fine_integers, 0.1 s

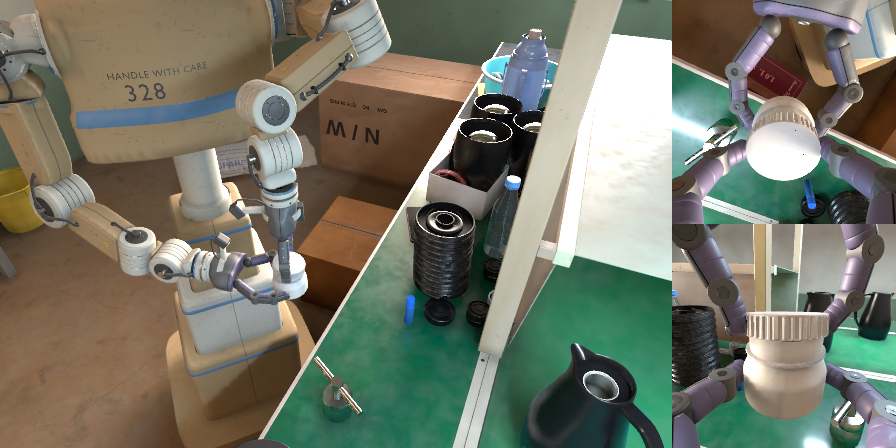R 397 94 207, 55 83 -6, 84 -55 0, 57, tips 0 -36 146, 0 37 146. L 400 99 255, 0 0 -100, -94 35 0, 52, tips 0 34 146, 0 -35 146. Camera 1020 -46 861, -72 28 -63, 38 93 -2
39690,9428,20715,-16762,-9028,-15828,5697,0,-3648,14551,0,3710,14621,40014,9926,25529,-17967,25768,22,5240,0,3424,14555,0,-3476,14600

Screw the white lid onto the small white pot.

39693,9489,21039,-16706,-9017,-15867,4245,0,-626,13664,0,-619,13072,39951,9934,25394,-17963,25750,24,3789,0,681,13761,0,431,13216
